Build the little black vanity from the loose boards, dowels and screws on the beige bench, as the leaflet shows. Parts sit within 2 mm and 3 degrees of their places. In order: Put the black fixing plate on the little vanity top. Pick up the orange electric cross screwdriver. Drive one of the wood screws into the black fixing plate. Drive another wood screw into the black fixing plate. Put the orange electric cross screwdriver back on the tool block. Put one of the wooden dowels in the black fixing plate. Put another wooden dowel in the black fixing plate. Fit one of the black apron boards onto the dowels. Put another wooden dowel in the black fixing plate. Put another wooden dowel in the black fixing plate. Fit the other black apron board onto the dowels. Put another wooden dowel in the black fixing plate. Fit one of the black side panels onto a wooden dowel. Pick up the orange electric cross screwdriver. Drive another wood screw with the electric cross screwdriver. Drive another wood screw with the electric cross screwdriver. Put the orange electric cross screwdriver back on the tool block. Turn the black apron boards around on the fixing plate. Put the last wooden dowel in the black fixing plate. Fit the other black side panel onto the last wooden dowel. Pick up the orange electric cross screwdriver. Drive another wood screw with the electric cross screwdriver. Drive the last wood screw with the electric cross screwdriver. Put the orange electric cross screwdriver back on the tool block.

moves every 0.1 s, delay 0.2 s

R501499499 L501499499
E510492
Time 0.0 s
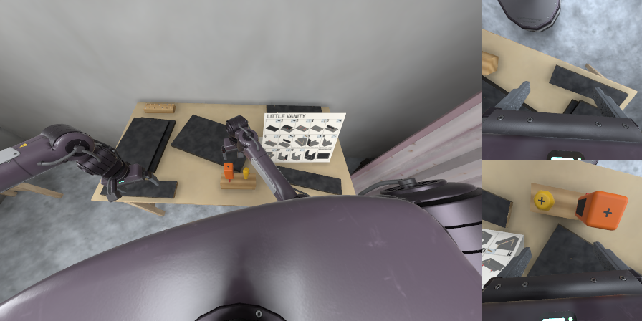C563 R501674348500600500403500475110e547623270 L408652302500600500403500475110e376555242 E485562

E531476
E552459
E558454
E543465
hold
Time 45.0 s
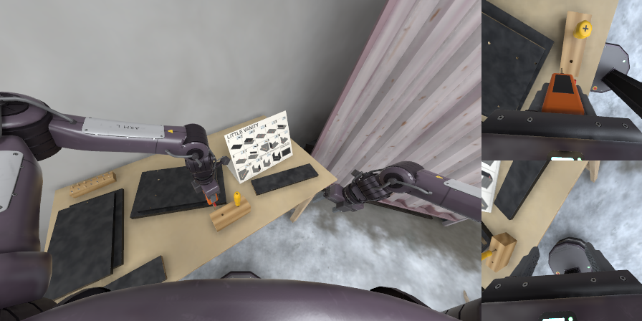C551 R590661320475595517589530466080e633559247 L472647327500600501557501418042e412544302 E500550

R507507497 L452499518500493500500
R501502498 L453499518500493500500
L458502516500493500500e488500490
L466505513500494500500e493501494
L477507508501496500500e498502498
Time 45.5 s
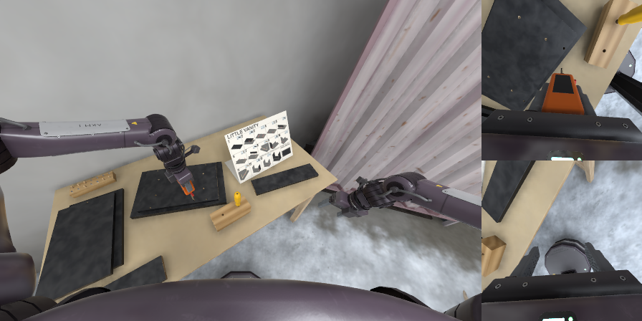C551 R597667319475595517589530466080e633560246 L446647338500600500568500427042e399544292 E500550

L488507504501498500500e501503501
L495503501e500504501
Le502501502
hold
hold
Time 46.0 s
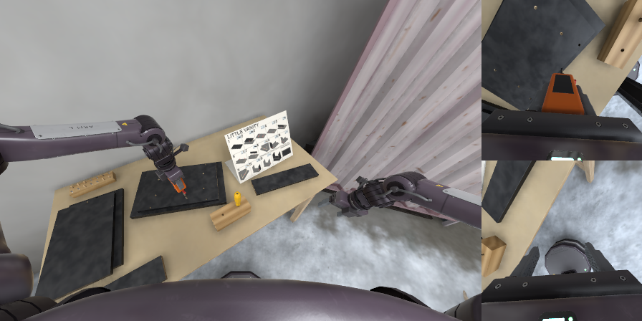C551 R597667319475595517589529466080e633560246 L438651341500600501572500430042e396545290 E500550

hold
hold
B501502501
B505508504
B511517509
B517527514
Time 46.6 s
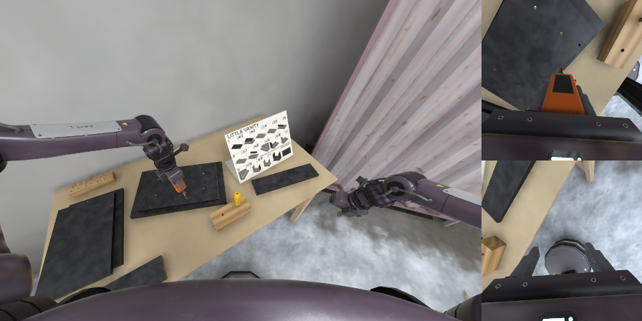C551 R597667319475595517589530466080e633559246 L438650341500600501572500430042e396544290 E500550

B522535519
B527542523
B530547526
B532551527
R501499497 B533554529
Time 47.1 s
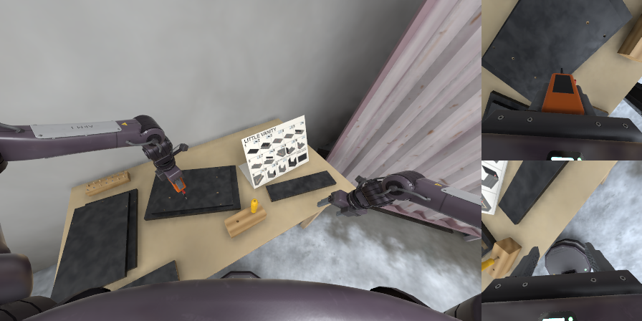C551 R596667319475595517589530466080e632560247 L437650342500600501572500430042e395545291 E500550

B534555530
B534555530
B533553528
B531550527
B529545524
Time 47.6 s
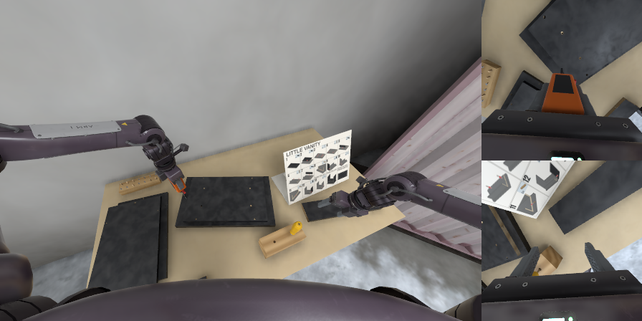C551 R597667319475595517589530466080e633559246 L438650341500600501572500430042e396544290 E500550

B525539521
B520532517
B515524513
B510515508
L503497498500500501500 B504506504
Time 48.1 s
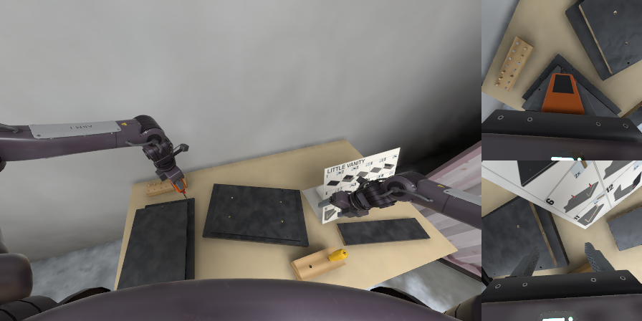C551 R597666318475595517589529466080e635559245 L438650341501600500572500430042e397544289 E500550

L503497498
hold
hold
hold
hold
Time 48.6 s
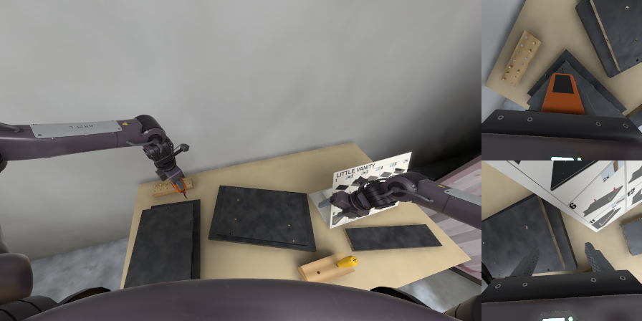C551 R597667318475595517589530466080e633559246 L438650341500600501572500430042e396544290 E500550

hold
hold
hold
hold
L494499501500499500500
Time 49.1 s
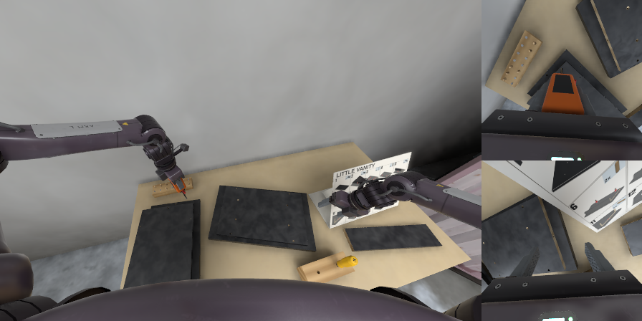C551 R597667319475595517589529466080e634559246 L438650341500600500572500430042e397544290 E500550

L485500505500498500500
L474500510500496500500
L466501514500494500500
L460501517500493500500e495511497
L457501518501493500500e497510498
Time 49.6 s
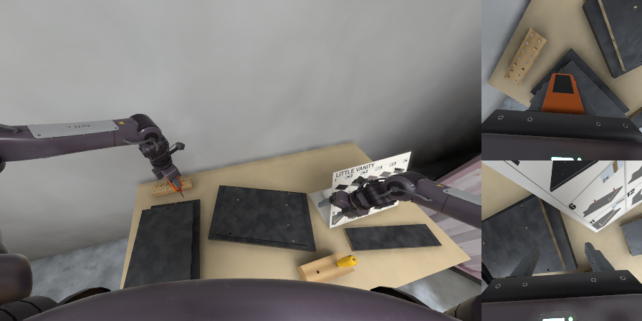C551 R597667319475595517589530466080e633559246 L432651344500600500574500433042e395545289 E500550

L456501518501492500500
L457500519501492500500
L460500518500493500500e508511509
L464501515500494500500e508513510
L473501510501496500500
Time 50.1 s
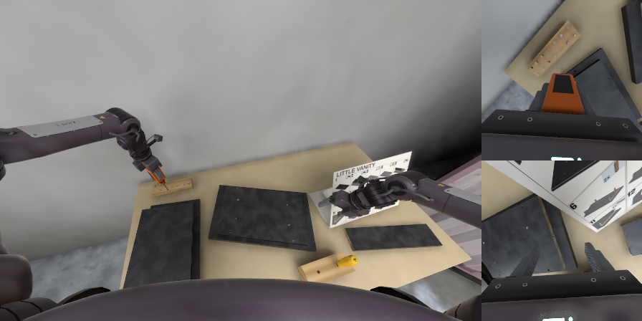C551 R597666319475595517589529466080e634559246 L409651355500600501583500444042e394548289 E500550

L483500506501497501500
L492498502
hold
L501498499500500500500
hold
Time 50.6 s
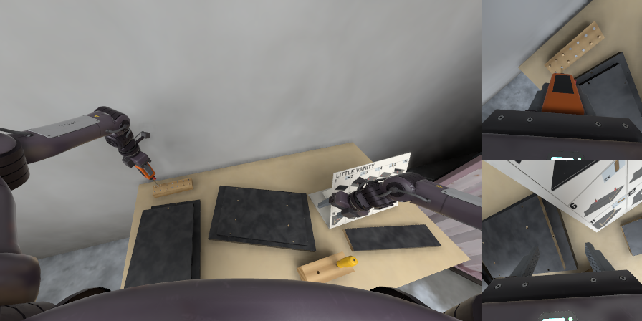C551 R597667318475595517589529466080e634560246 L396654361500600501587500451042e397553291 E500550

L500498498
L500498498
L500501498
L500505497
L500508496
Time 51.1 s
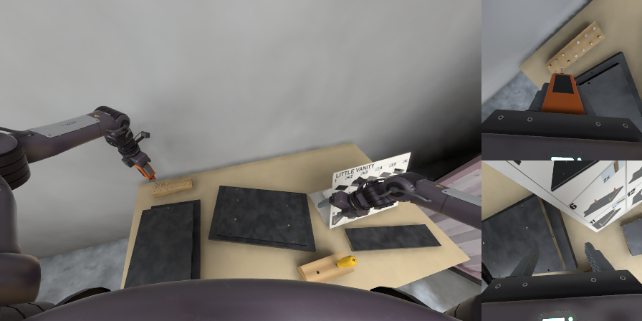C551 R597667319475595517589529466080e634560246 L396654361500600501587500451042e397553291 E500550

L499510496
L499510496
L500508497
L500506498
L500504498
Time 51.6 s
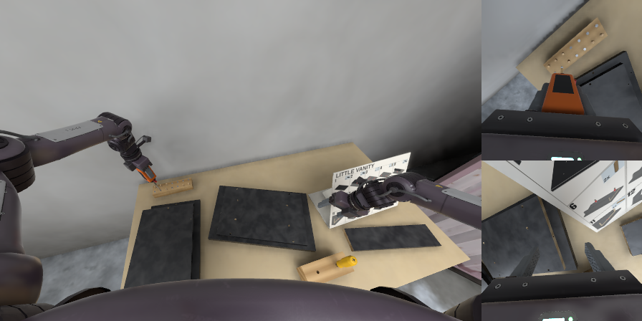C551 R597667319475595517589529466080e634560246 L396659360500600500587500451042e397556292 E500550

L500505498
L500505498
L499503498
L499499498
L499495498
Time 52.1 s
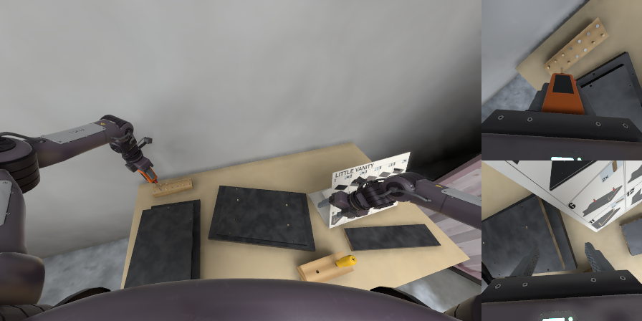C551 R597668319475595517589530466080e633560247 L396661360500600501587501451042e397557293 E500550

L499489498
L500483498
L501481498
L501481499
L500482499
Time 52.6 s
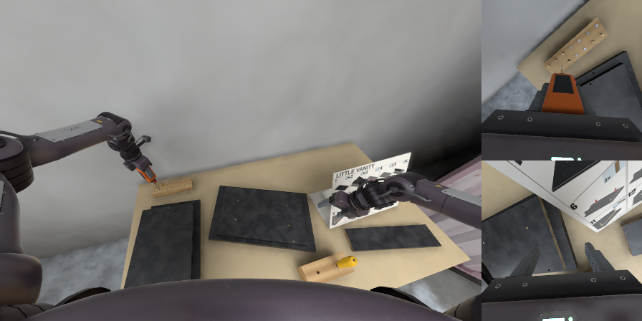C551 R597667318475595517589529466080e634560246 L396658359500600500587500451042e397555291 E500550

L500486499
L500491498
L500494499
hold
hold
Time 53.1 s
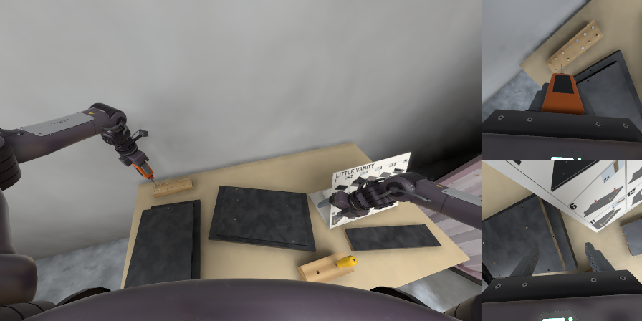C551 R597667319475595517589529466080e634560246 L396650360500600501587500451042e395552290 E500550

hold
hold
hold
L501499498
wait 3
R500499499 L507494496
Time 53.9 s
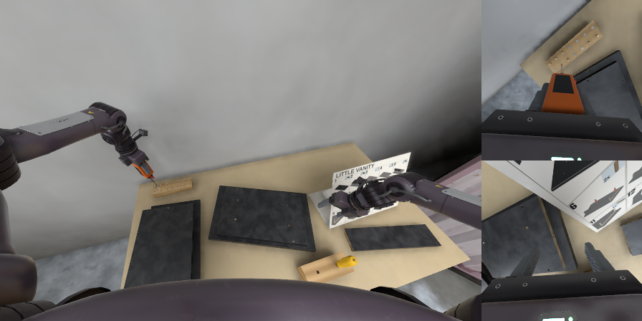C551 R597667319475595517589529466080e634560246 L396650360500600501587500451042e395552290 E500550

L516490492
R500498499 L527484488500500499500
R500498499 L537479484
L543477482
L546478481
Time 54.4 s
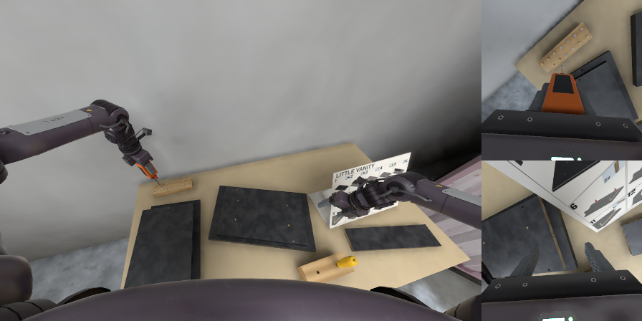C551 R597667319475595517589529466080e634560246 L405645356501600501587500451042e393550287 E500550

L547483481
L548489481e508493507
L550494480e512493511
L550496480e515490513
L550498480e517492515
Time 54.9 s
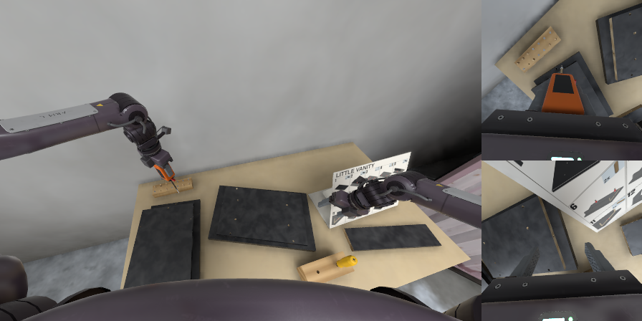C551 R597666319475595517589529466080e633559246 L431636346500600501587500451042e392545286 E500550

L550499479e519498517
L550499479e521499518
L550499480
L549501480
L549504480e532496520
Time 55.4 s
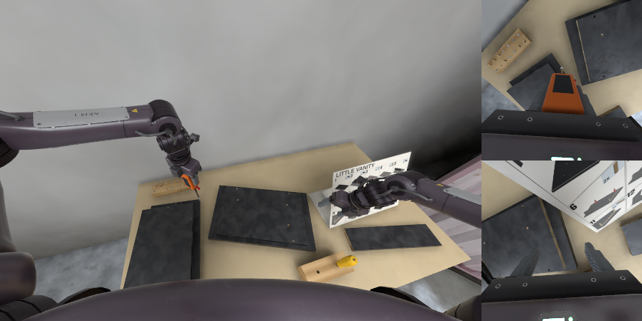C551 R597666319475595517589530466080e633559246 L458636335500600501587500451042e400542293 E500550

L548509480e536496520
L546512481e537504519
L544514481e536510517
L540514483
L530511487
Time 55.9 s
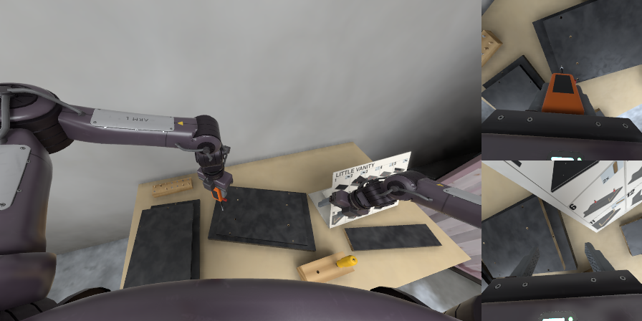C551 R596666319475595517589530466080e633559246 L485641325500600501587500451042e418542304 E500550

L519507491
L508502495
hold
hold
hold
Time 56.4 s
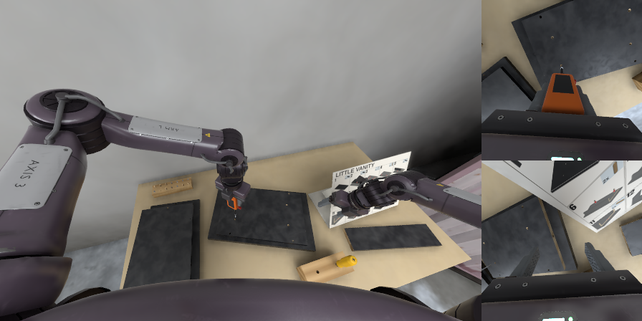C551 R596666319475595517589530466080e633559246 L497646320501600501587500451042e430546308 E500550

hold
R500499499
hold
L498498500
hold
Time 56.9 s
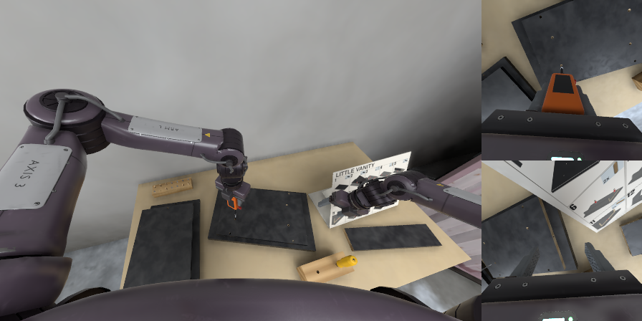C551 R596666319475595517589530466080e633559246 L497646320501600501587500450042e430546308 E500550

hold
hold
L499500498
L499502498
L499504497499500500500
L498505497
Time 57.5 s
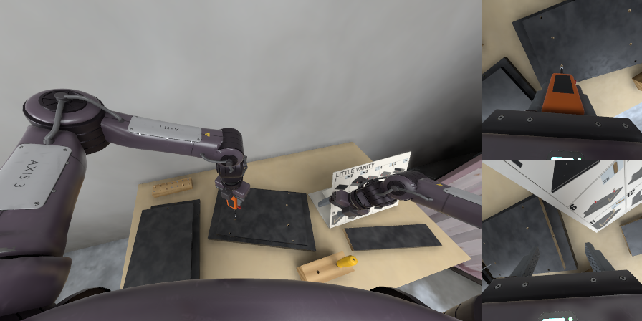C551 R596666319475595517589530466080e633559246 L497646320501600501587500451042e430546308 E500550

L498504497
L498502497
hold
hold
L499499499
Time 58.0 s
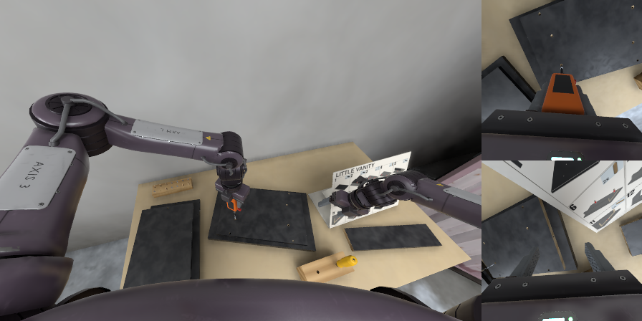C551 R596666319475595517589530466080e633559246 L497649319501600500587499451042e430548309 E500550

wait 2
L499500499501500500500
L499501499
L498503499501500501500
L498504499
L499504499500500500500
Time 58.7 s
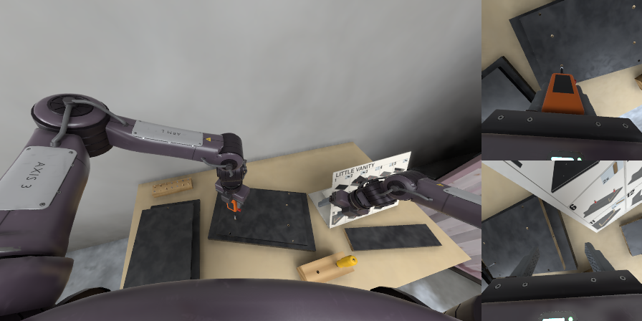C551 R596666319475595517589530466080e633559246 L497650319501600500587500451042e430548309 E500550

L499505498
L499499499500500500500
L497498499
hold
hold
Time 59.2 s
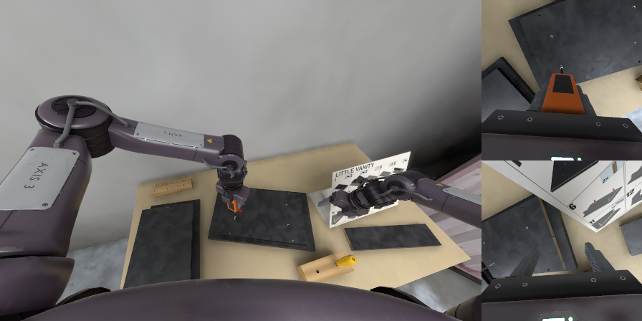C551 R596666319475595517589530466080e633559247 L497651320500600501587500450042e431549309 E500550

hold
hold
L498497498
L498496498
L499494499
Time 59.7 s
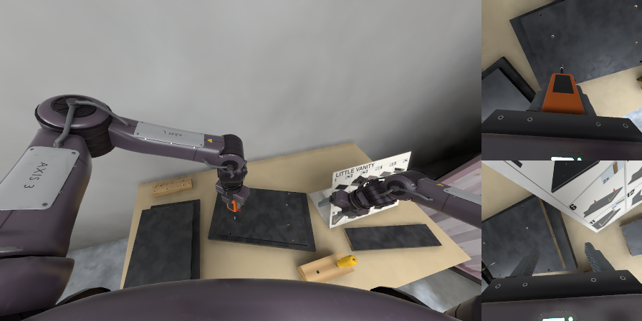C551 R596666319475595517589530466080e633559246 L497651320500600501587501450042e431549309 E500550

L499492499499500500500
L499491498
L499491498
L499492499500500499500
L499494499
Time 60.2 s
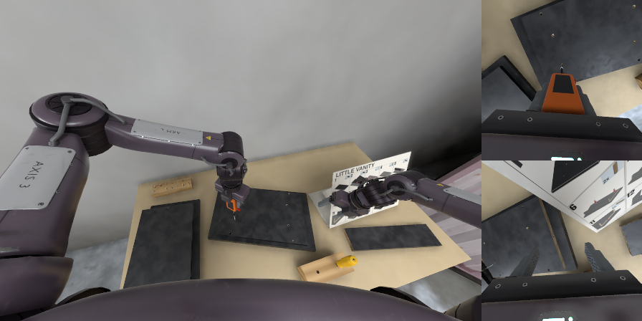C551 R596666319475595517589530466080e633559246 L497648319500600500587500450042e430548309 E500550

hold
hold
hold
L499500499
L499502499
L499504498
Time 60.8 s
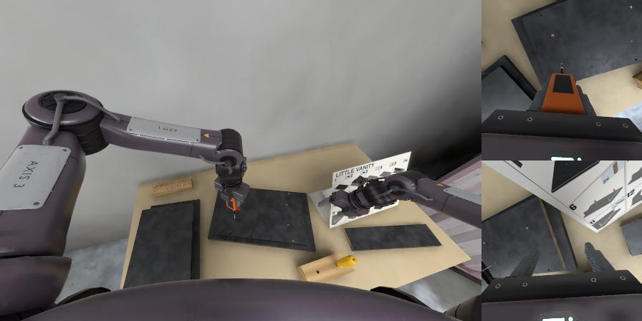C551 R596666319475595517589530466080e633559246 L497646319501600500587499450042e429547308 E500550

L499504498
L499503499
L499502500
L499501499
hold
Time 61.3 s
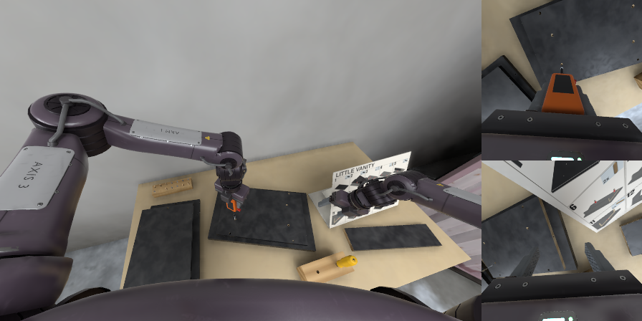C551 R596666319475595517589530466080e633559246 L497649319501600500587499450042e430548309 E500550

hold
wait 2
L499499500
L499500500
L500501499
L500502499
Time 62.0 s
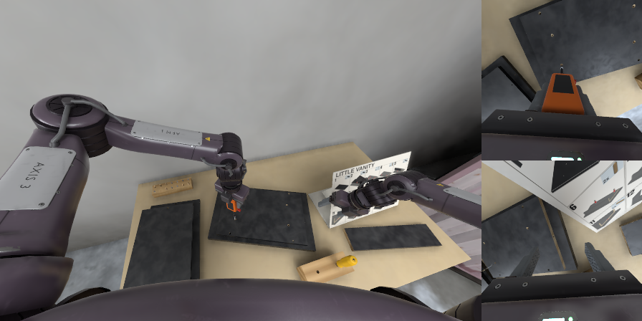C551 R596666319475595517589530466080e633559246 L497650319501600500587499450042e430549309 E500550

L499503499
L498503499
L499503499
L499503499
L499503499
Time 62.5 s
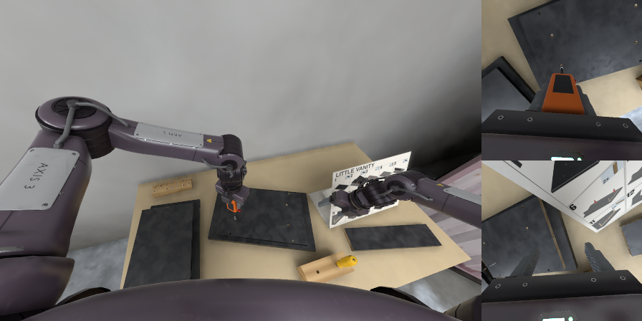C551 R596666319475595517589530466080e633559246 L497652319500600500587499450042e430550309 E500550

L499503499
L499503499
L499502499
hold
L499499498
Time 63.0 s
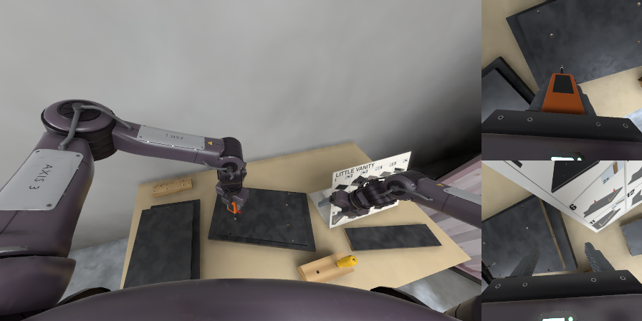C551 R596666319475595517589530466080e633559246 L497654319501600500587499450042e431551309 E500550

hold
hold
hold
L499499499
L499501499
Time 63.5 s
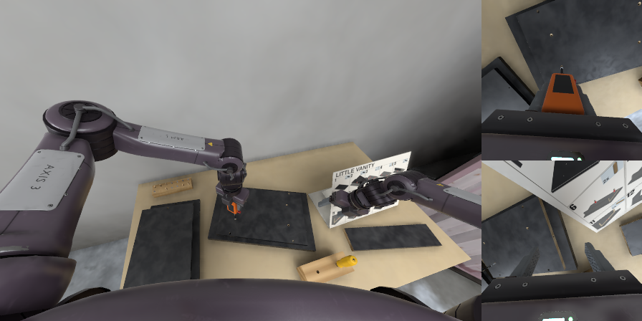C551 R596666319475595517589530466080e633559246 L497655319501600500587499450042e431552309 E500550

L499504499
L498507499
L498510498
L498512498
hold
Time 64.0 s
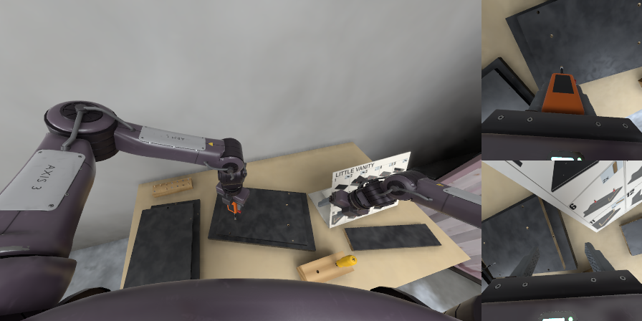C551 R596666319475595517589530466080e633559247 L497655320501600500587500451042e431552310 E500550

L497513498
hold
hold
hold
hold
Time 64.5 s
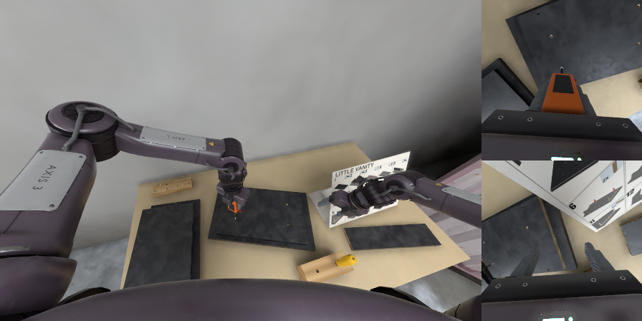C551 R596666320475595517589530466080e633560248 L497655321501600501587500451042e432552310 E500550

hold
hold
hold
L496514496
hold
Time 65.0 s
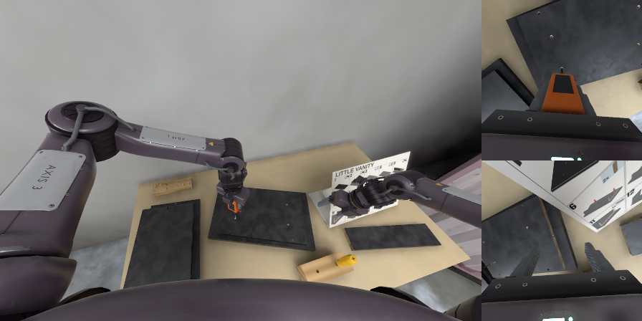C551 R596666320475595517589530466080e633560248 L497655321501600501587500451042e432552310 E500550

hold
hold
hold
L497514496
hold
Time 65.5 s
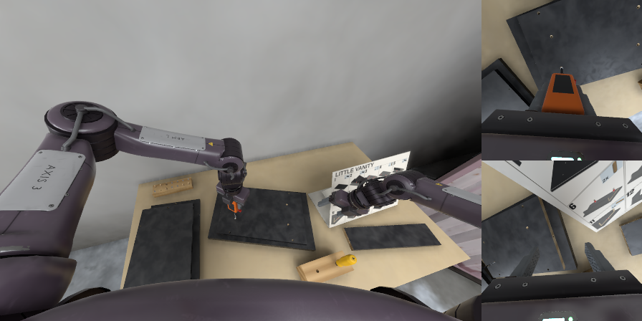C551 R596666320475595517589530466080e633560248 L497655321501600501587500451042e431552310 E500550

hold
hold
hold
hold
hold
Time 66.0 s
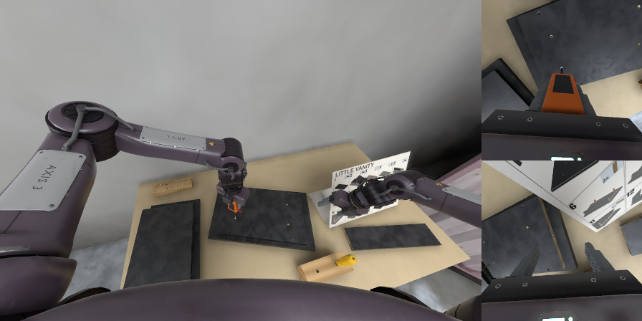C551 R596666320475595517589530466080e633560248 L497655321501600501587500451042e432552310 E500550

L497513496
hold
hold
L497514496
hold
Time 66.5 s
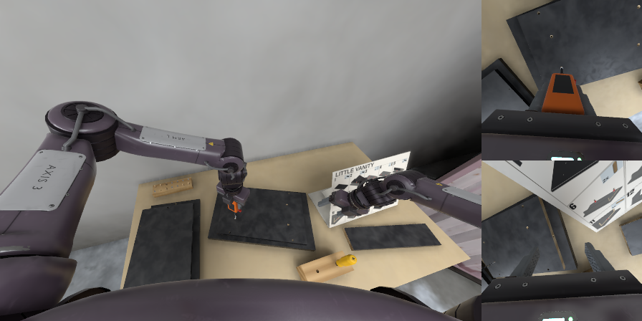C551 R596666320475595517589530466080e633560248 L497655321501600501587500451042e432552310 E500550

L497513496
hold
hold
hold
L496514496
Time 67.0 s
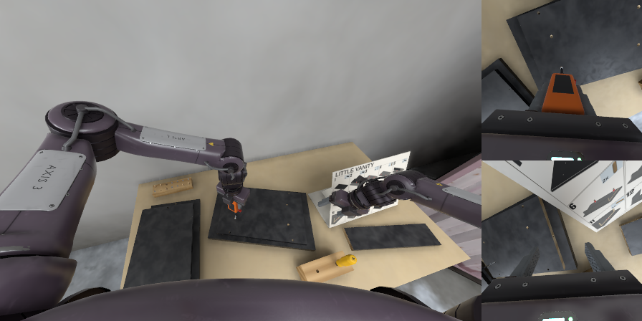C551 R596666320475595517589530466080e633560248 L497655321501600501587500451042e432552310 E500550

hold
hold
L497513497
hold
L497514496
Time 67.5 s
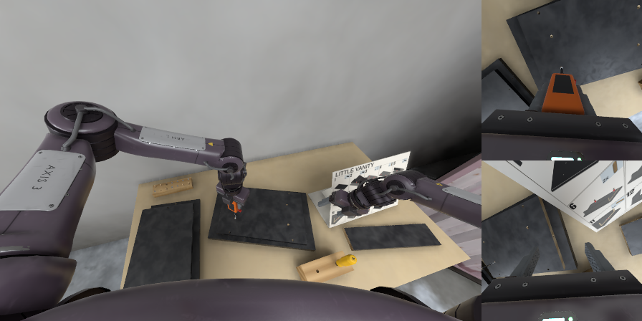C551 R596666320475595517589530466080e633560248 L497655321501600502587500451042e431552310 E500550

hold
hold
hold
hold
hold
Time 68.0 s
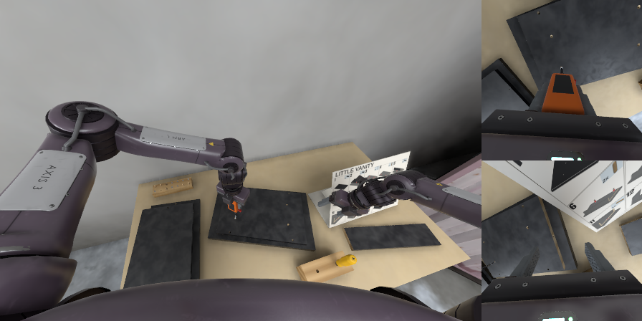C551 R596666320475595517589530466080e633560248 L497655321501600502587500451042e432552310 E500550

hold
hold
hold
hold
hold
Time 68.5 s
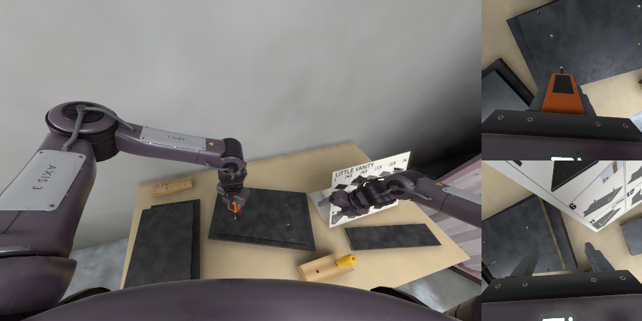C551 R596666320475595517589530466080e633560248 L497655321501600502587500451042e431552310 E500550

hold
hold
hold
hold
hold
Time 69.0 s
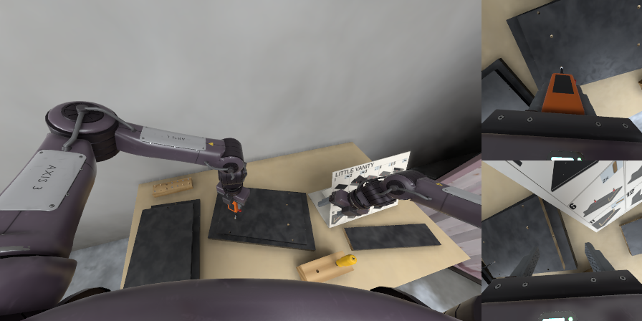C551 R596666320475595517589530466080e633560248 L497655321501600502587500451042e432552310 E500550

hold
hold
hold
hold
hold
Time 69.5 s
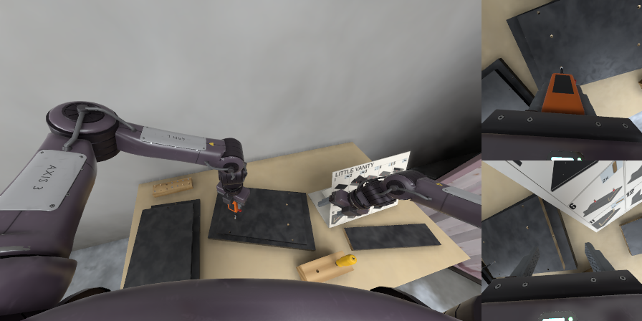C551 R596666320475595517589530466080e633560248 L497655321501600502587500451042e432552310 E500550

hold
hold
hold
hold
hold
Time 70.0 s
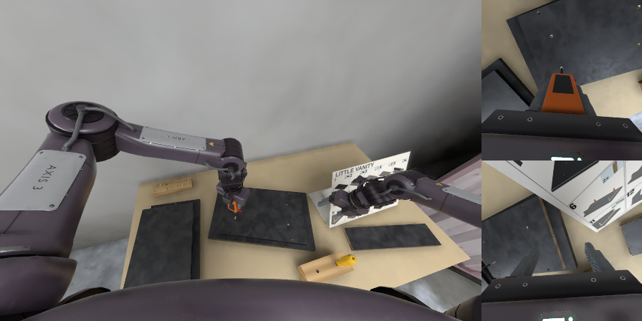C551 R596666320475595517589530466080e633560248 L497655321501600502587500451042e432552310 E500550

hold
hold
hold
hold
hold
